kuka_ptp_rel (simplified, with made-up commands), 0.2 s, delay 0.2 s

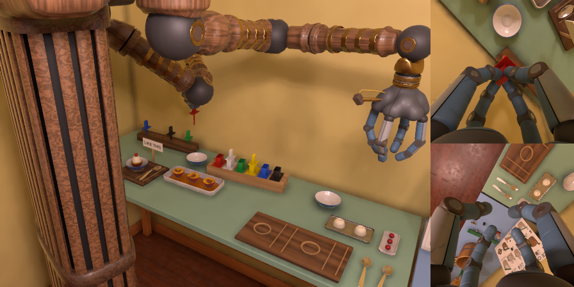R joints -19 82 87 111 -83 -96 -96, 554 -548 471, 0 0 -100, 100 9 0, 55, tips 0 -37 179, 27 0 179, 0 37 179, -27 0 179. L joints -28 50 79 100 -48 -102 -39, 642 467 297, 6 3 -100, -92 -40 -7, 17, tips 0 18 178, 12 0 178, -1 -18 179, -12 0 178. Torso joints 587. Base. Camera -351 -918 898, 57 70 -43, 78 -63 1

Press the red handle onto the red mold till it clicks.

R: GRIP(55.2)
L: PTP_REL {A1 -6.31, A2 -0.23, A3 1.82, A4 1.62, A5 -0.18, A6 0.49, A7 4.32}
L: GRIP(1.8)
